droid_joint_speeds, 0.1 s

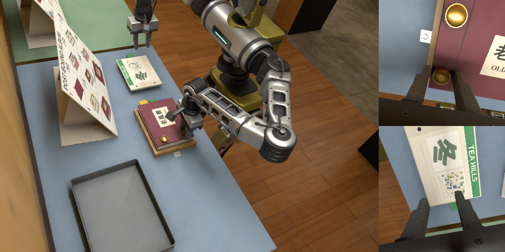R joints 116 68 -107 135 -78 89 -22, 307 -239 140, 0 0 -100, 100 -6 0, 40. L joints 92 56 -97 132 87 -86 -109, 323 185 71, 0 0 -100, -8 -100 0, 35. Torso joints 387. Base. Camera 759 708 906, -42 -49 -76, -86 49 16

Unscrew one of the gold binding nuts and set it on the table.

[0.01, 0.00, 0.01, 0.00, 0.01, 0.01, 0.00, 0.64, 0.10, 0.02, -0.09, 0.02, 0.03, 0.07, -2.08, 0.68, -0.005, 0.000, 0.000, 0.00]
